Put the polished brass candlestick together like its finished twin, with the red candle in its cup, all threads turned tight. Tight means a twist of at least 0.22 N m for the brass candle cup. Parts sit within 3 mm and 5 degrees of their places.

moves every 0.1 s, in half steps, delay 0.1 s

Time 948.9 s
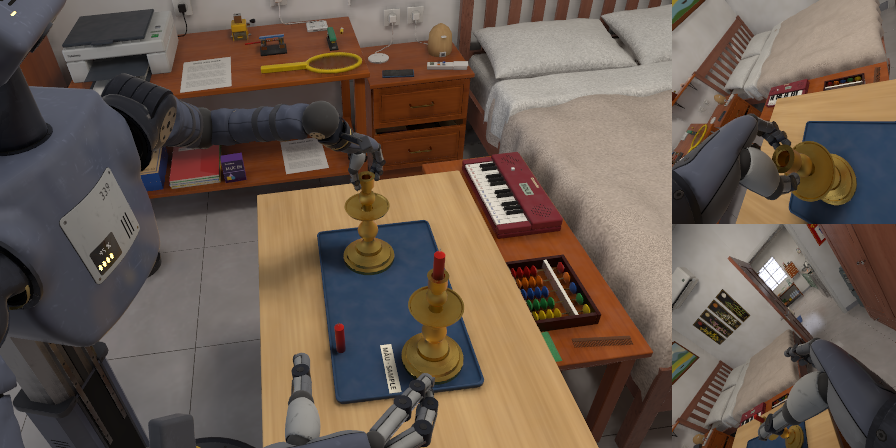C540 R497612328527519595596502473096t515488623i521606624m504606625r487607622l472604602e411667293 L504689513501600500434501425038t515480625i523427626m506427626r490460566l478461560e413658526

L498502502500484502500t500495500i500506500m500506500
L498502502500518502500t500500499i500506500m500501500
L498502502502548500500t501491498i500504499m500504498r500500499l501500499
L498502500500576500500t501482496i499508498m500508497r500500497l501500497
L498502500500596502500t501475493i498511496m500511496
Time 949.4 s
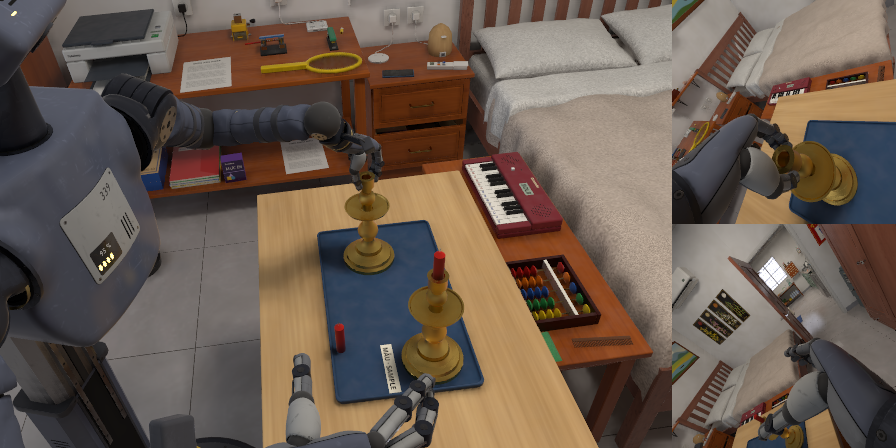C540 R497612328527519595596502473096t515488623i521606624m504606625r487607622l472604602e411667293 L504689513500600500426500433030t516477624i524432626m506432625r490460566l479461559e413658526

L498500500500604500500r500500497l501500497
L498500500500606500500t500477493i498513496m500511496r500500497l501499497
L500500502498602500500m500512496e484440530
L500500502498596500500r500500497l500500498
L500500500498592500500r500500497l500500498
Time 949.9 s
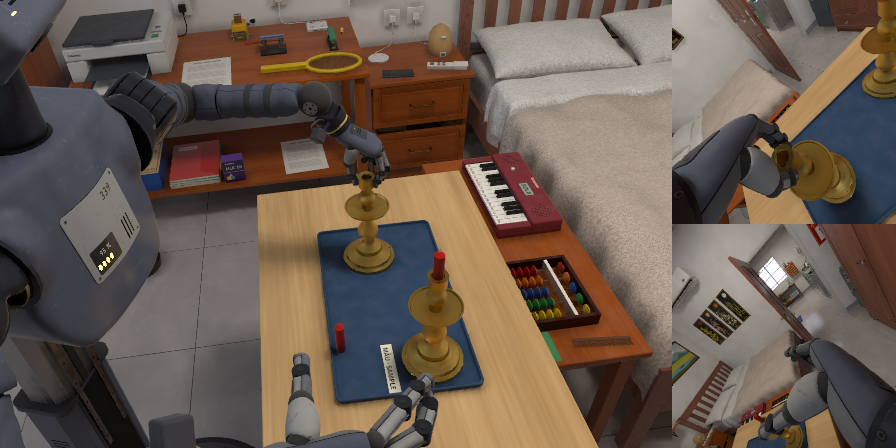C540 R497612328527518595596502473096t515488623i521606624m504606625r487607622l472604602e411667293 L504689513499600500402499519028t516475624i523432625m506432625r490460561l479460555e402646533

L500500500498592500500
L500500500498596500500r500499497l500499498
L500500500500602500500
L500500500500594500500
L500498500500572500500
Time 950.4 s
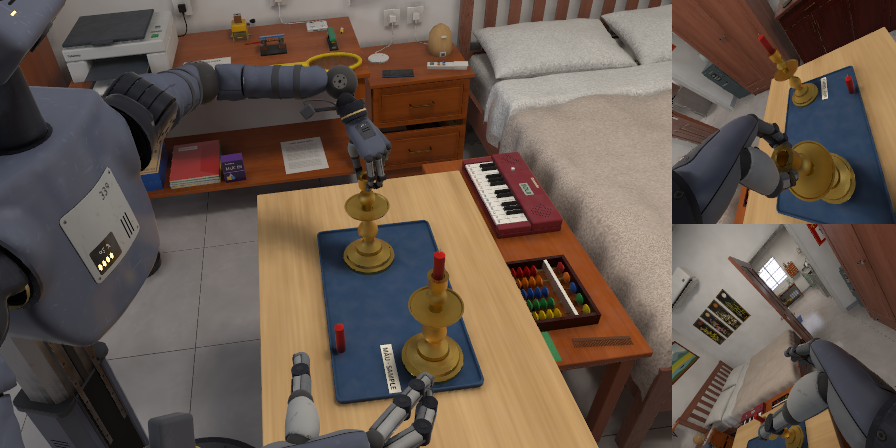C540 R497612328527519595596502473096t515488623i521606624m504606625r487607622l472604602e411667293 L504690513500600501452499588028t515475624i523432625m506432625r490459557l479460552e415636537

L500498500498554498500i499512497r499499499l500499499e550456503
L498498500498548498500
L498498500500546500500
L500500500500548500500r500498499
L498500500500552500500
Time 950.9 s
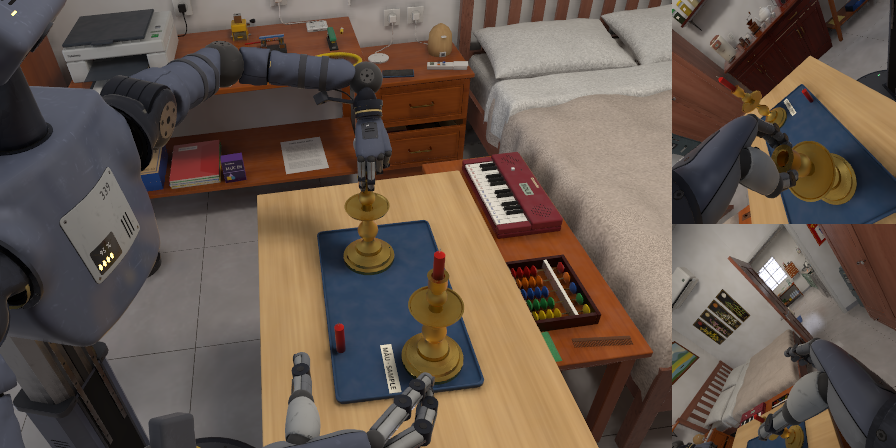C540 R497612328527519595596502473096t515488623i521606624m504606625r487607622l472604602e411667293 L504689513500600500500500600028t515475624i524432625m507431625r490458556l478459551e430627537

L498498500502554500500
L500498500502556500500
L500498498500556502500
L500498498500554502500t501483496i499509498m499509497e541512477
L498498498500538500500t500494499i500503499m500503499
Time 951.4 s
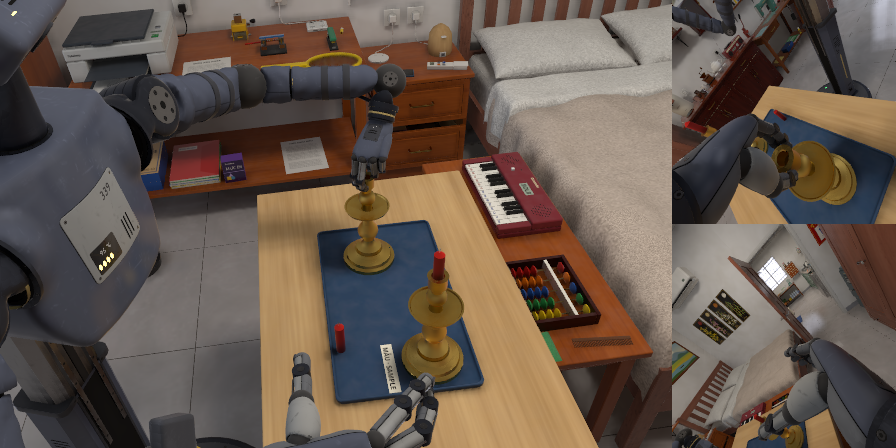C540 R497612328527519595596502473096t515488623i521606624m504606625r487607622l472604602e411667293 L504690513500600500548500588028t515475624i524432625m507432625r490457556l478459551e441637530

L498498500502520500500t500501500i500499500m500499500
Lt500502500i500498500m500497500
Lt500502500i500496500m500496500
Lt499503500i500496500m500496500
hold
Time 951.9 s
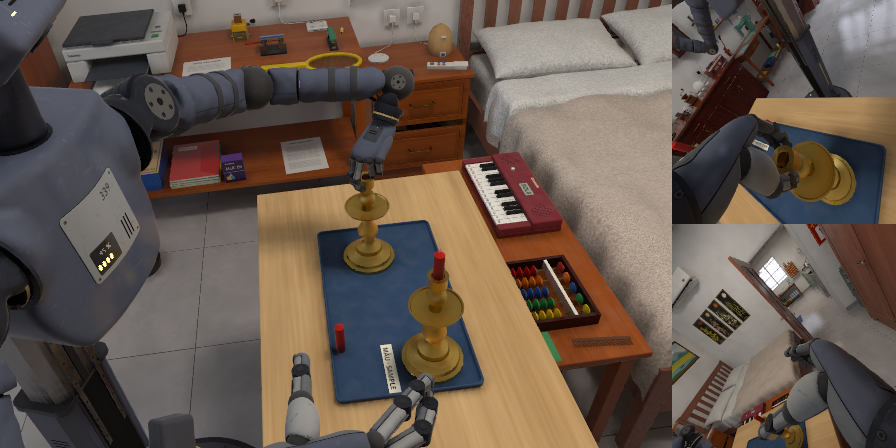C540 R497612328527519595596502473096t515488623i521606624m504606625r487607622l472604602e411667293 L504689513500600501560500580035t515478625i524429626m506428626r490457556l478459551e445637529

Lr500501501l500501501
Lr500501502l501502503
Lr500502506l501502505e499510496
Lr500501504e501520492
L500500500498488500500t500499500m500501500r500501507
L500500500500464500500r500501505l500500502
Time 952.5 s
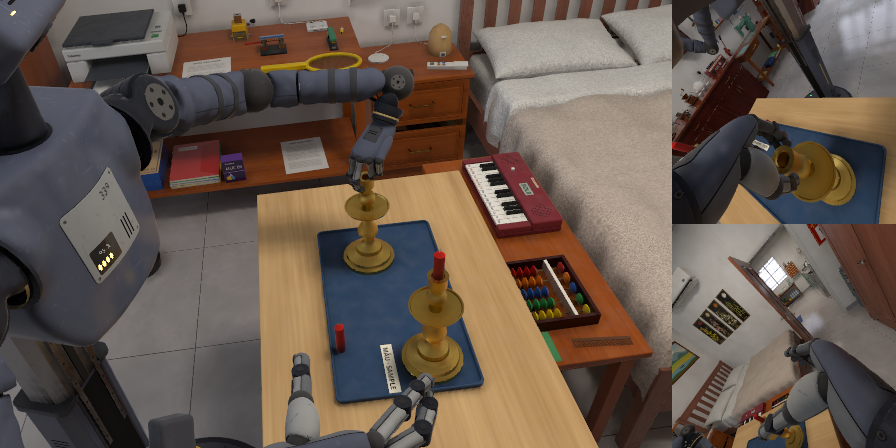C540 R497612328527519595596502473096t515488623i521606624m504606625r487607622l472604602e411667293 L504689513500600500560500580039t515480625i524427626m506426626r490459561l479461555e445639528

L500500500500444500500r500502503
L498500500500434498500r500500502l500500502
L498498500500430498500r500500501e439472532
L500498500500428500500l500500502e437494521
L500500500500426500500
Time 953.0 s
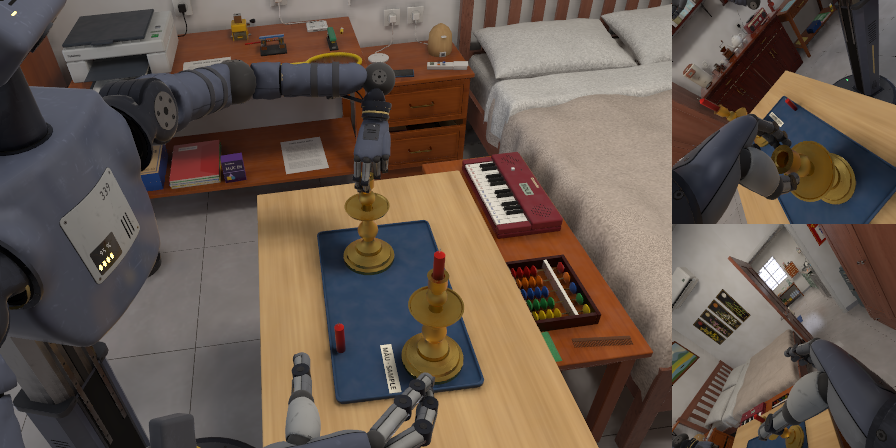C540 R497612328527519595596502473096t515488623i521606624m504606625r487607622l472604602e411667293 L504689513500600501515499599038t515479625i524427626m506427626r490460566l478461558e434635534

L500502500500426500500e431522508
L500500500500418500500
L498500502500406498500
L498498502500400498500e416532493
L498498502500400500500e430514495
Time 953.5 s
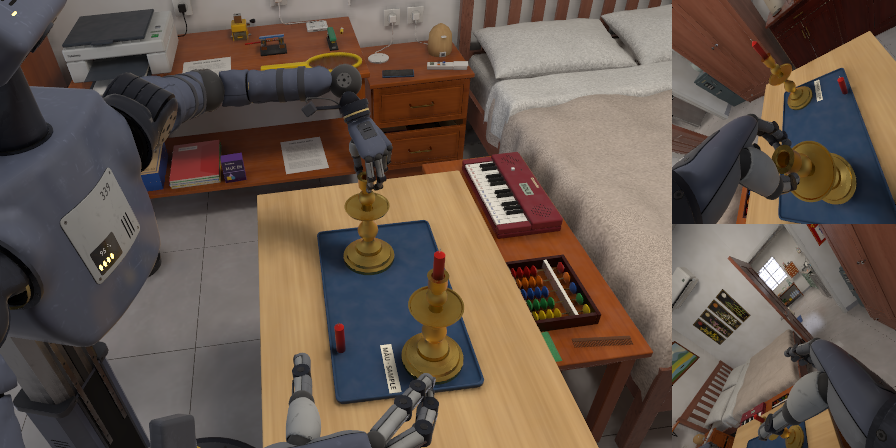C540 R497612328527519595596502473096t515488623i521606624m504606625r487607622l472604602e411667293 L504690513500600501443499582038t515479625i524427626m506427626r490460566l478461559e415642535

L500498500500404500500
L500500498500406500500
L502502498500406500500
L502500500500404500500
L502500500500400498500e520544477
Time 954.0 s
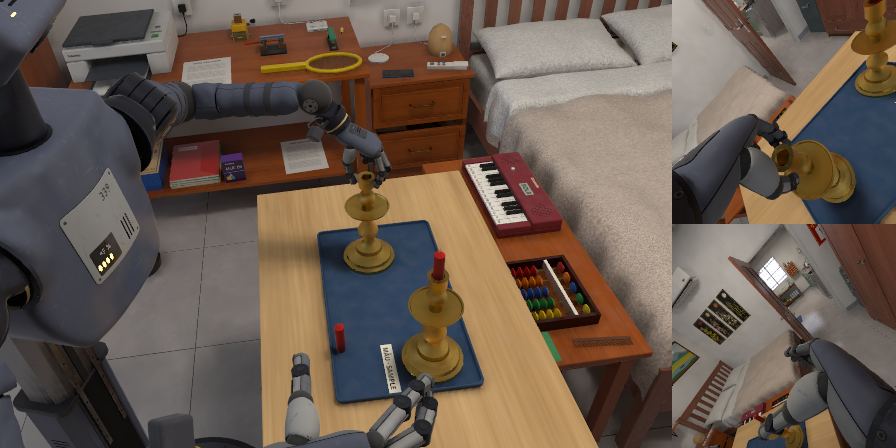C540 R497612328527519595596502473096t515488623i521606624m504606625r487607622l472604602e411667293 L504690513499600500400499508038t515479625i524427626m506427626r490460566l478461559e402646533

L500500500500396498500
L502500500500398500500
L502500502502414500500
L502500502502436502500t500494500i499506500m500506500
L500502502500462502500
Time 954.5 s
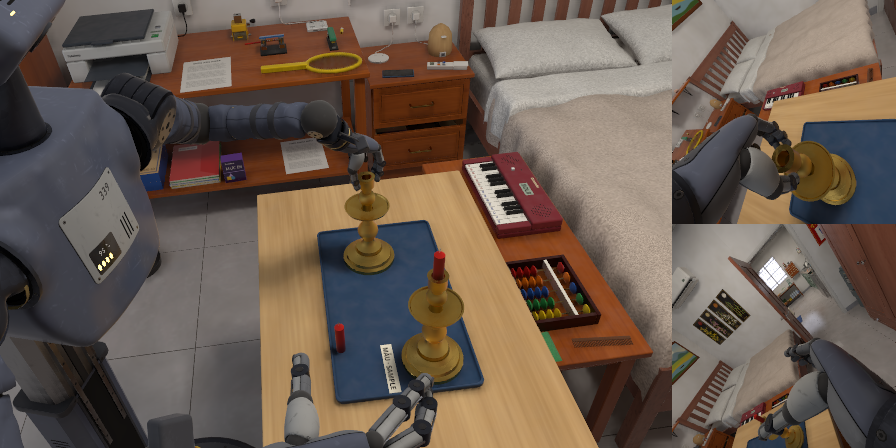C540 R497612328527519595596502473096t515488623i521606624m504606625r487607622l472604602e411667293 L504689513501600500430501428038t515479625i524427626m506427626r490460566l478461559e413657527

L498502500500488502500i500506500m500506500
L498500502502520500500t501498499i500501499m500501499e485484514
L498502502500550502500t502489498i499505499m500505498r500500499l501500499
L498502500500578502500t501480495i499509498m499509497r500500497l501500497
L498500500500596500500t501475493i499513497m499511496
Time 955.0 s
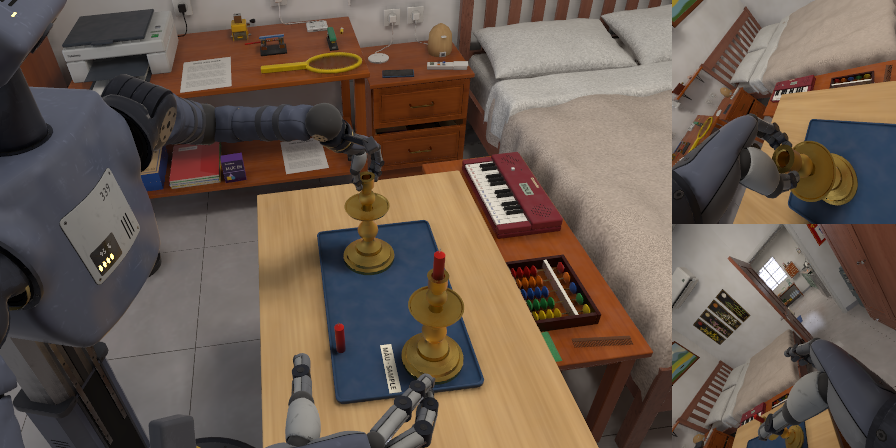C540 R497612328527518595596502473096t515488623i521606624m504606625r487607622l472604602e411667293 L504690513500600500430500429031t516477625i524431625m506431625r490460566l478461559e413656528

L498500500500602500500r500500497
L500500500498602500500t500477493i498514496m500512496r500500497l501499498
L500500500498596500500l501499498e487440526
L500500500498592498500r500500497l500499498
L500500500500590500500
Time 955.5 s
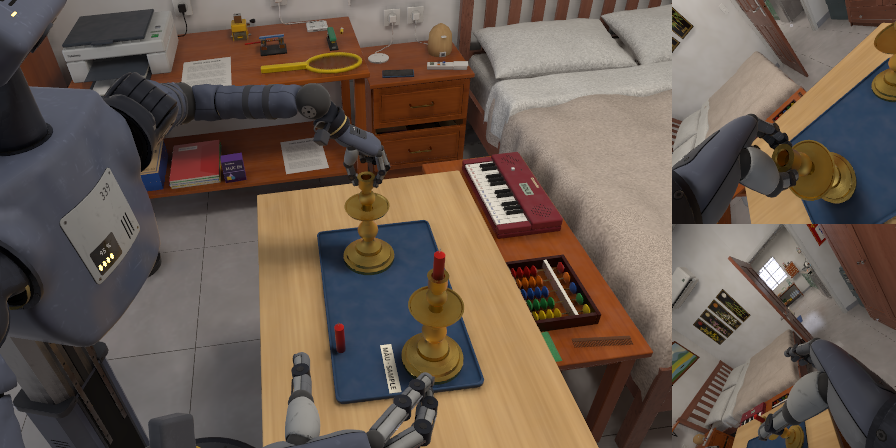C540 R497612328527519595596502473096t515488623i521606624m504606625r487607622l472604602e411667293 L504690513499600500400499510028t515475624i524431626m506432625r490460561l479460555e402644534

L498500500500590500500r500500497l500500498
L498500500500594500500
L498500498498600500500r500499498l500499498
L500500498498596500500
L500498500500570500500t501479494i499512497m500510496r500499499l500499499
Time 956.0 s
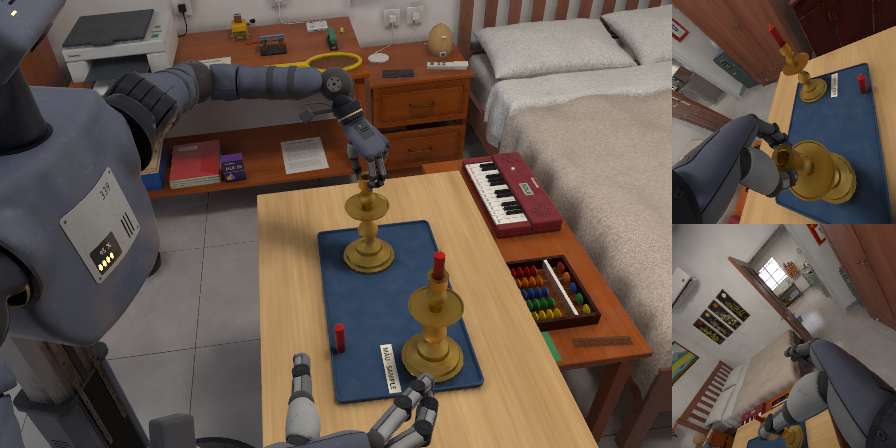C540 R497612328527519595596502473096t515488623i521606624m504606625r487607622l472604602e411667293 L504690513500600501435499576028t515475624i524432626m506432625r490460558l479460553e415635537

L498498500500548500500i499511497r499499499l500499499e550458503
L498498498500540500500t500483496i499509498m500508498
L498500498500538500500r499499499
L498500500500538500500r500499499
L498500502500542500500t501482495m500508497
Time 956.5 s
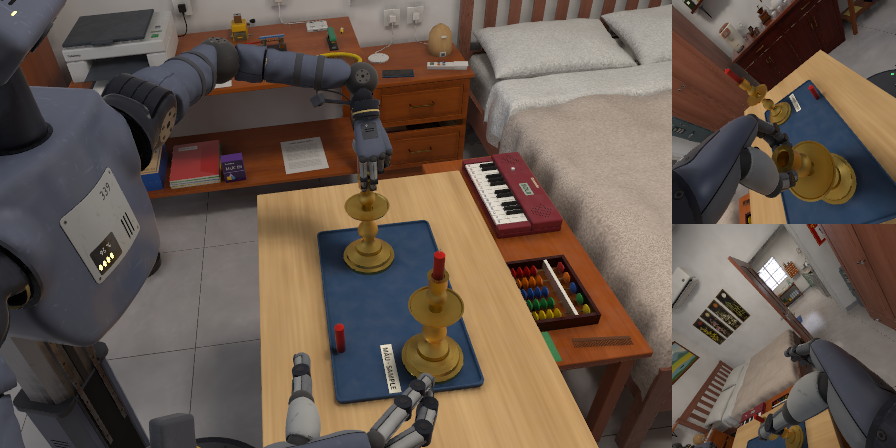C540 R497612328527519595596502473096t515488623i521606624m504606625r487607622l472604602e411667293 L504690513500600500489500599029t514476625i524432625m506432626r490458557l478458551e429624538

L498500500500550500500r500499499
L498500500500556500500
L500500500500558502500
L498498500502556502500
L498498500502552500500t502483496e539514479
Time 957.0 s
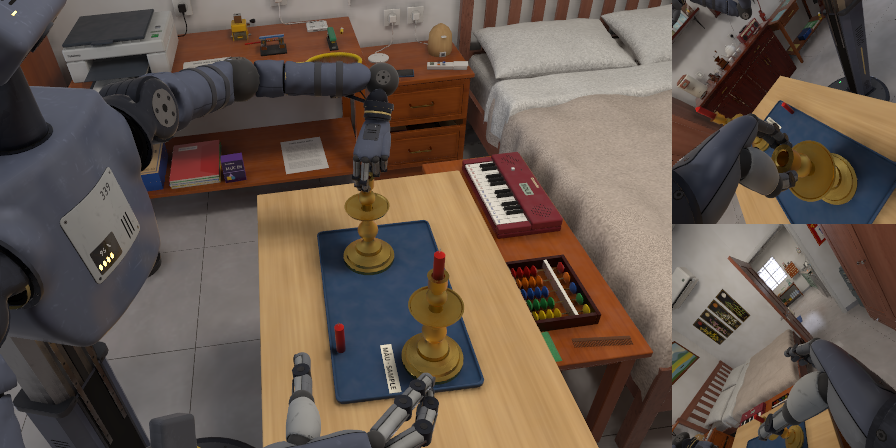C540 R497612328527519595596502473096t515488623i521606624m504606625r487607622l472604602e411667293 L504690513500600499534500594029t514475624i524432626m506432626r490457556l478458551e439635532

L498498500500534500500
L498498500e510516490
L498498500500502500500e502522490
L498498500500502500500t500491498i499505499m500504499e501520492
L498498500502506500500t500499500i500499500m500500501e503514492
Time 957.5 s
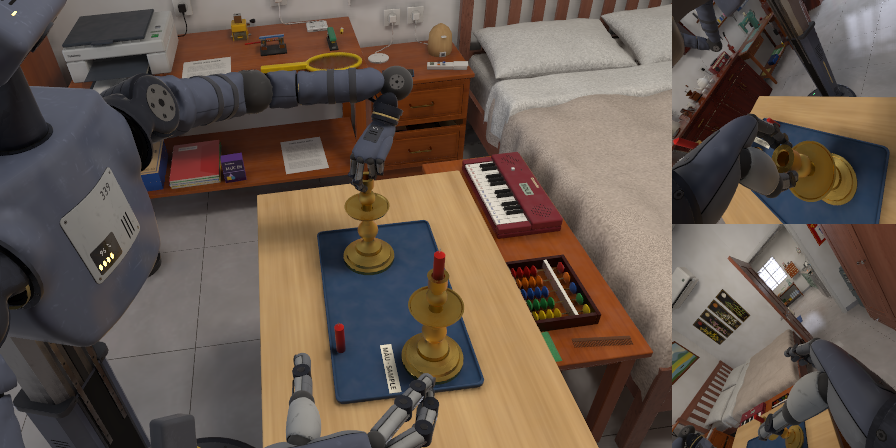C540 R497612328527519595596502473096t515488623i521606624m504606625r487607622l472604602e411667293 L504690513500600500557500582029t514476625i524432626m506432625r490457556l478458551e444640528

L498498500502494500500t500501500i500498500m500498500e496508499
L500500500500468500500t500502500i500497500m500497500
L498500502500442500500t500503500i500496500m500496499
L498500502500428500500t500503500i500496500m500496500
L498498500500422498500r500501502l500501502
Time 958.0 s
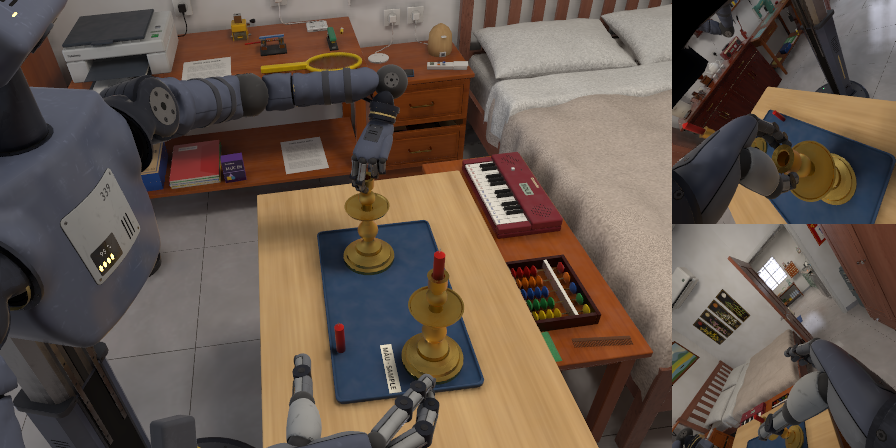C540 R498612328527519595596502473096t515488623i521606624m504606625r487607622l472604602e411667293 L504690513500600501539500592035t514479625i524429626m506429626r490457556l478458551e440641529

L500498500500420498500t501501500m500499500r500501504l501502503
L500498498500422500500t501499500r500503505l501502506e428500517
L500502498498418500500r500501506l500501503
L500502500500408500500i500501500
L497500504500400500500r500500504l500500502
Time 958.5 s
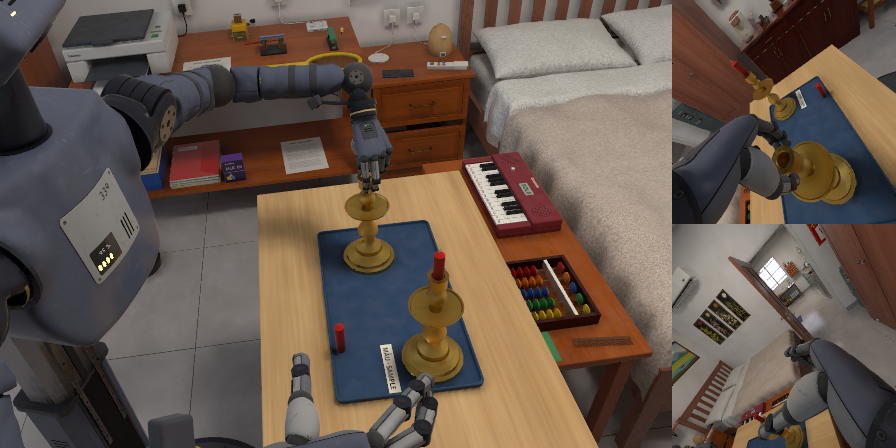C540 R497612328527519595596502473096t515488623i521606624m504606625r487607622l472604602e411667293 L504690512500600500468500595039t515480625i524426626m506426626r490460561l479460556e422639535

L498498502500398498500r500500502e420526491
L498500500500398498500r500500502
L500500498500400500500l500500502
L502500498500402500500r500500501
L502500500500402500500
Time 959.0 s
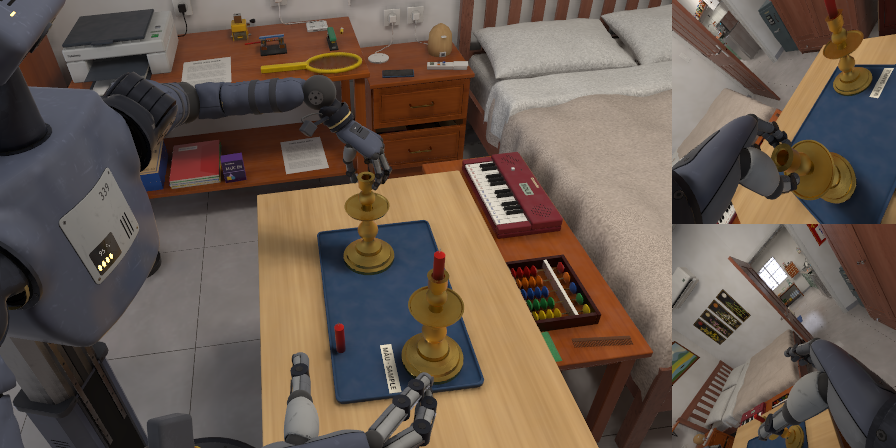C540 R497612328527518595596501473096t515488623i521606624m504606625r487607622l472604602e411667293 L504690513500600500405500531038t515480625i524427626m506426626r490460565l478460558e403646533

L502500500500400500500l501501501
L502500500500398500500
L502500500500396500500
L502500500502408500500
L500500500502428500500t500496500i500504500m500503500
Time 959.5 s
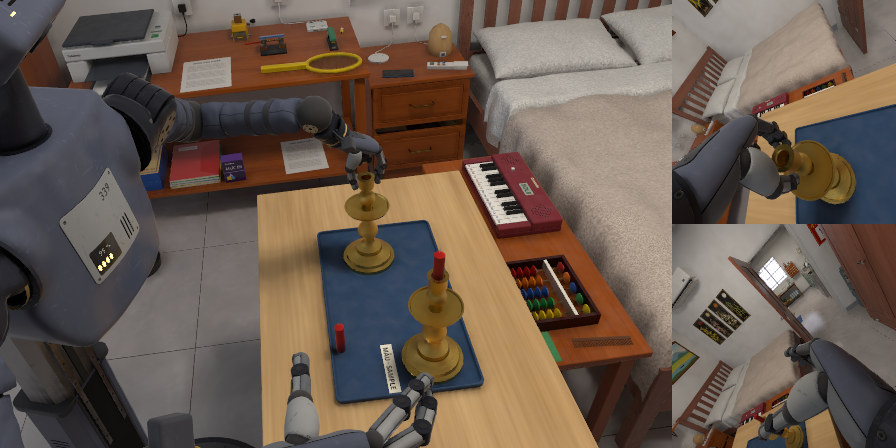C540 R497612328527519595596501473096t515488623i521606624m504606625r487607622l472604602e411667293 L504690513500600499418500443038t515480625i524427626m506426626r490460566l479461560e409656528

L500500502502454500500t500494500i500506500m500506500
L500502502500478502500t500494500i500506500
L498502502500512502500t500499500i500506500m500506500
L498502502500542502500t501495499i499503499m500502499
L498502500500570502500t501485496i499507498m500505498r500500498l500499498
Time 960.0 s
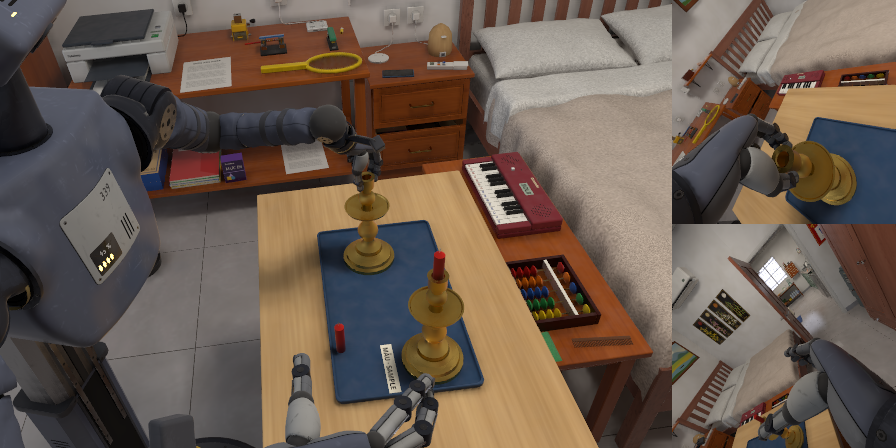C540 R497612328527519595596502473096t515488623i521606624m504606625r487607622l472604602e411667293 L504689513500600500440500420031t515477625i524432626m506431626r490460566l479461560e416660525

L498502498500592500500t501477493i498511496m500508496r500500497l501500497
L498500500500604500500t501475492i498513496m500509496
L498500500500606500500m500510496r500500497l501500497
L500500500498602500500t501478493i498514496r500500497e480440529
L500498500498596500500l500500498
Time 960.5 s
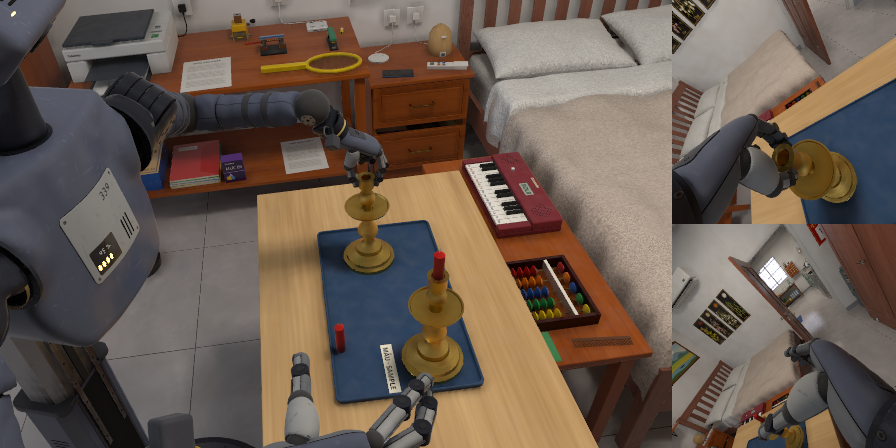C540 R497612328527519595596502473096t515488623i521606624m504606625r487607622l472604602e411667293 L504690513499600501401499488028t515474624i523431625m506432625r490460563l479461557e403650531

L500498500498594500500r500500497l500500498
L500498500498592500500
L500500498500594500500r500499497l500499498
L498500498500600500500
L498498498500598500500t502480494i499512497m499509497r500499498l500499498
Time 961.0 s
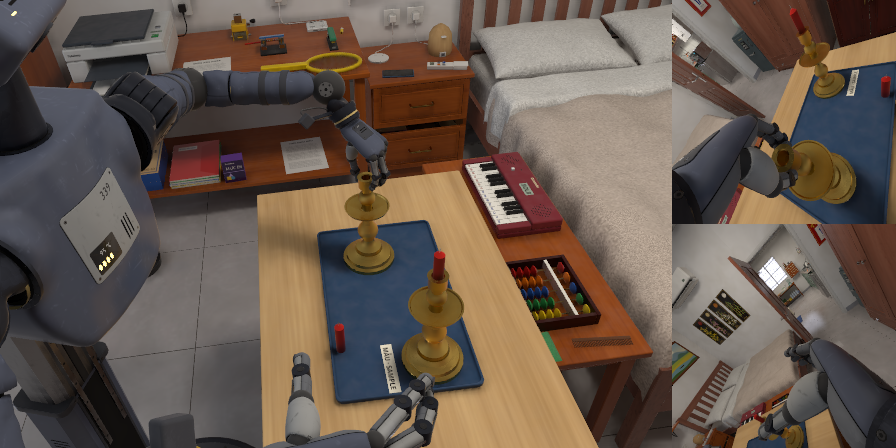C540 R497612328527519595596502473096t515488623i521606624m504606625r487607622l472604602e411667293 L504690513500600500427499568028t514474624i523431625m506432625r490460559l479460553e410639536

L498498498498578500500t503478494i499513497m499510497r500499498
L498498498498556500500t502482495i499511498m500508498l500499499e554454504
L498498498500546500500t502484496i499510498m500506498r499499499l500499499
L498498500500544500500t502483496r499498499
L498498500500546500500t502480494i499511497m500508497
